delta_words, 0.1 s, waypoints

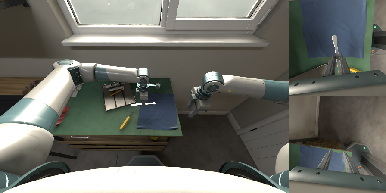R 287 547 301, 0 100 0, -1 0 -100, 46. L -9 594 392, 0 100 0, 7 0 -100, 17. Base. Head 0 52. Camera 689, 0 79 61, 100 0 0

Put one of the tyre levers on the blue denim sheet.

R left 1 L right 80 down 16 near 24 cw 2 close 5 B500500500 E501500
